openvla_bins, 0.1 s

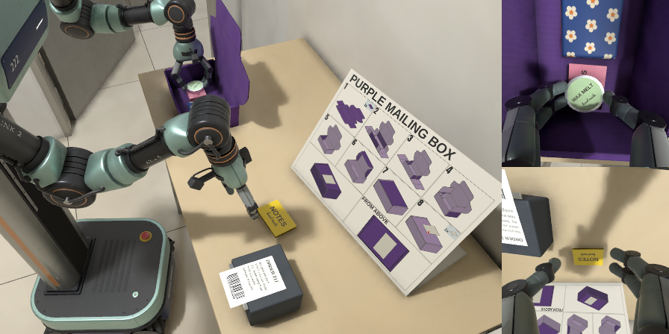R -16 69 853, 23 62 75, -48 -61 64, 68, tips 0 -43 145, 12 42 146, -12 41 146. L -178 -262 1261, 7 74 67, -94 28 -21, 47, tips 0 32 145, 12 -32 147, -12 -32 147. Base. Camera 1623, -1 -65 -76

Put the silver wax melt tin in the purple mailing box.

128 128 128 128 128 128 138 128 128 128 128 128 128 128 128 128 128 128 128 128 128 128 109 128 129 128 128 127 128 128 127 128 128 128 128
